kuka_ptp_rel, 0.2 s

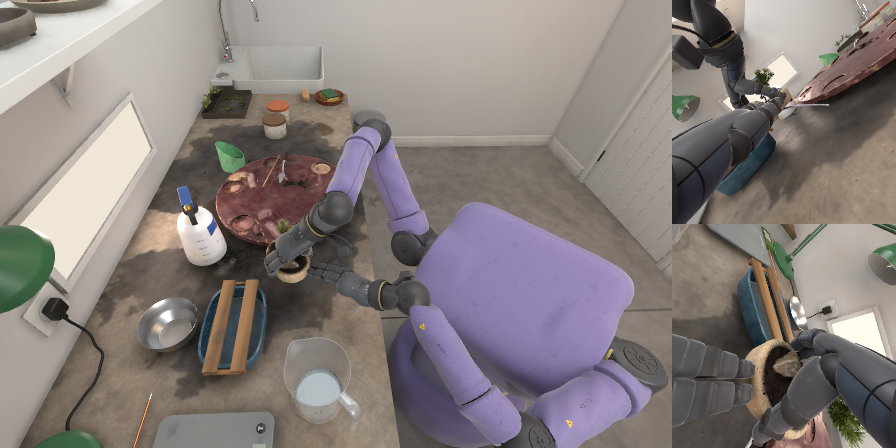R joints 42 139 7 124 102 -74 47, 493 -423 112, -14 -34 -93, 94 -34 -2, 83, tips 16 -12 104, 26 93 106, 7 93 106. L joints 123 -17 -74 90 56 -54 46, 451 -301 57, 12 -43 -89, -29 85 -45, 26, tips 52 -88 64, 26 -130 85, 7 -130 85. Torso joints 32. Camera 792 -12 740, -53 -47 -71, -68 74 1

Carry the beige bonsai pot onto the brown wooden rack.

R: GRIP(74.1)
L: GRIP(28.0)
